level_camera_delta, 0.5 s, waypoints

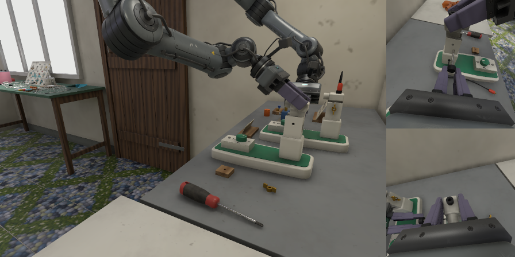R 284 129 585, 67 60 -43, -54 -1 -84, 37. L 328 191 687, -43 57 -70, -85 -1 52, 18. Base. Camera 1127, -1 32 95, 100 2 0

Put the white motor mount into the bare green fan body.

R494503503495500492491 L500500500500500500490 B500500500
